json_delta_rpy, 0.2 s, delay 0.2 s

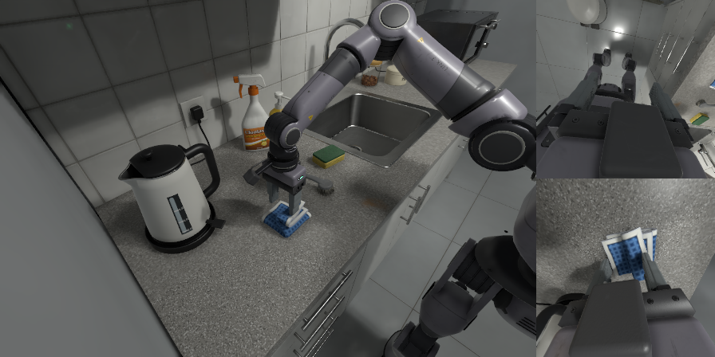R 286 -572 54, 0 0 -100, -7 100 0, 56. L 335 -65 268, 0 0 -100, 0 -100 0, 94. Camera 614 -258 517, -51 -57 -64, -72 69 -5

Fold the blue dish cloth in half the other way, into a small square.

{"right": {"position": {"x": 13.6, "y": -14.7, "z": 2.3}}}
